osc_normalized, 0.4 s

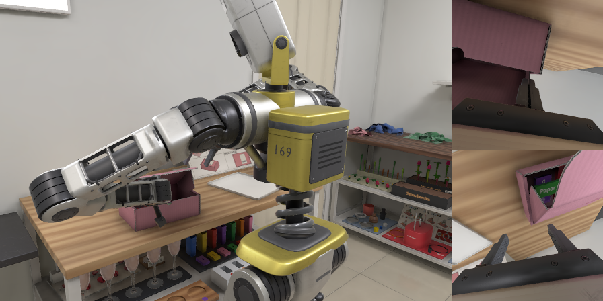R 447 -76 168, 41 19 -89, 6 97 24, 80. L 433 182 101, 92 -10 -38, 12 99 0, 2. Base. Camera -508 647 505, 72 -65 -24, -67 -74 1

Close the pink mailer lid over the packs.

[0.232, 0.276, -0.104, 0.214, 0.383, 0.090, -0.46, 0.000, 0.000, 0.000, 0.000, 0.000, 0.000, 1.00, 0.000, 0.000, 0.000]
